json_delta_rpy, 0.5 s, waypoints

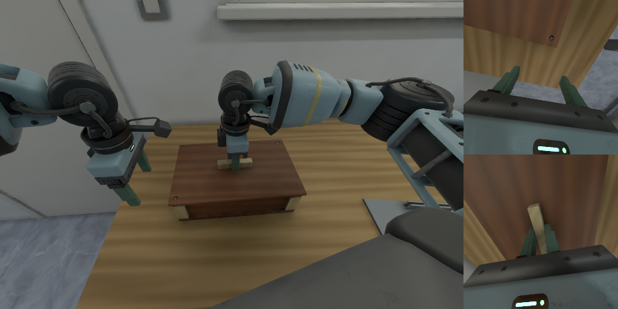R 494 -135 124, -1 0 -100, -97 23 1, 18. L 462 103 171, 0 1 -100, -97 23 0, 81. Base. Head -18 45. Camera 186 -25 485, 67 -22 -71, -31 -95 0

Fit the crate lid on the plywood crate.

{"right": {"position": {"x": -0.3, "y": 0.2, "z": -8.6}, "grip": 0.00}, "left": {"position": {"x": 0.0, "y": -0.1, "z": 0.0}}, "base": {"forward": -0.2, "left": 0.0, "turn_left": 0.0}}
